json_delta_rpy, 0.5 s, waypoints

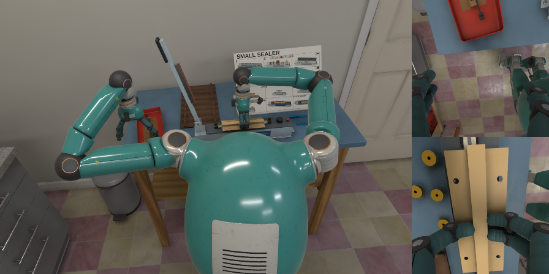R 385 10 73, -2 -2 -100, -99 -16 2, 14, tips 0 -16 129, 12 15 130, -12 15 130. L 183 404 174, 0 0 -100, 0 -100 0, 126, tips 0 75 145, 12 -74 147, -12 -74 147. Base. Camera -548 11 826, 74 13 -66, 11 -99 -8

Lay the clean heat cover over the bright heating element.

{"right": {"position": {"x": 0.0, "y": -1.1, "z": -7.1}, "rotation": {"roll": -0.5, "pitch": 0.4, "yaw": 0.0}, "grip": 0.00, "thumb": {"thumb_x": 0.0, "thumb_y": 2.7, "thumb_z": -0.7}, "index": {"index_x": 0.0, "index_y": -1.8, "index_z": -0.8}, "middle": {"middle_x": 0.0, "middle_y": -3.1, "middle_z": -1.4}}, "left": {"position": {"x": 0.0, "y": 0.3, "z": 0.1}}, "base": {"forward": -0.1, "left": 0.1, "turn_left": 0.0}}
